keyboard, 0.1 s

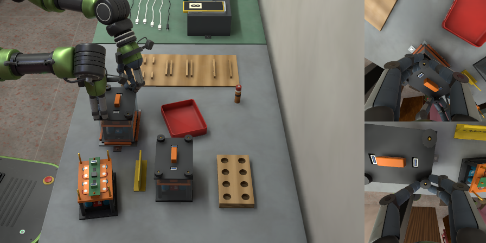R -231 886 977, 1 100 -1, 16 -1 -99, 14, tips 0 -18 144, 12 15 146, -12 12 146. L -152 886 1095, 0 100 1, 61 1 -79, 10, tips 0 15 144, 12 -11 146, -12 -14 146. Base. Camera 1004, 0 69 73, 100 0 0

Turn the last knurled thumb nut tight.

R> s1 e11 x14 thumb 0 2 -1 index 0 -3 -1 middle 0 -2 -1 L> a1 e12 x10 thumb 0 2 1 index 0 -1 1 middle 0 -1 1
